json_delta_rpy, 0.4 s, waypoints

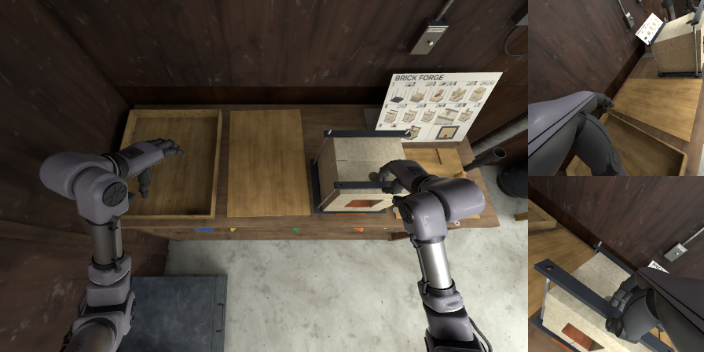R 439 -350 304, -1 2 -100, 100 2 -1, 16, tips 14 31 124, 22 62 125, 5 63 126, -12 43 56, -28 40 51. L 450 271 361, 0 0 -100, -86 50 0, 96, tips 15 25 117, 27 -118 116, 5 -119 117, -17 -119 114, -42 -113 95. Base. Head 0 68. Camera 216 0 934, 37 0 -93, 0 -100 0

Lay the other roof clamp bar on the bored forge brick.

{"right": {"position": {"x": 0.0, "y": -0.2, "z": -5.3}, "rotation": {"roll": -0.5, "pitch": 0.0, "yaw": -0.5}, "grip": 0.01, "thumb": {"thumb_x": 2.9, "thumb_y": 27.0, "thumb_z": -10.9}, "index": {"index_x": -1.0, "index_y": -14.5, "index_z": -4.8}, "middle": {"middle_x": 0.0, "middle_y": -14.8, "middle_z": -7.1}, "ring": {"ring_x": 0.2, "ring_y": -0.4, "ring_z": 0.3}, "little": {"little_x": 0.4, "little_y": -0.7, "little_z": 0.5}}, "left": {"position": {"x": 0.0, "y": -0.3, "z": -0.2}, "thumb": {"thumb_x": -0.1, "thumb_y": -0.4, "thumb_z": 0.5}, "index": {"index_x": 0.2, "index_y": -0.8, "index_z": -0.8}, "middle": {"middle_x": 0.0, "middle_y": -0.7, "middle_z": 0.7}, "ring": {"ring_x": 0.1, "ring_y": 0.0, "ring_z": 0.0}, "little": {"little_x": 0.0, "little_y": -1.6, "little_z": -1.5}}}
